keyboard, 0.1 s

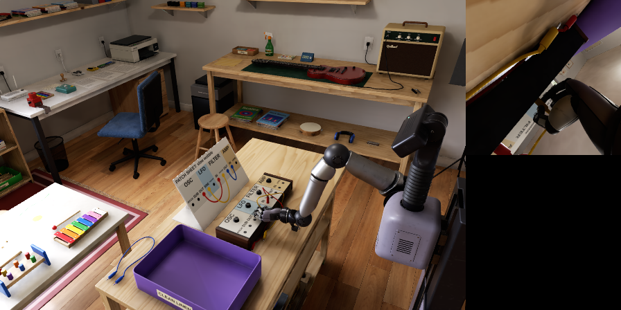R 68 991 1170, -48 12 87, -87 0 -49, 0, tips 13 30 90, 15 48 92, 5 38 52, -9 37 47. Base. Camera 1068, -2 52 85, 100 4 0

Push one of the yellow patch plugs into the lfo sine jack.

> a1
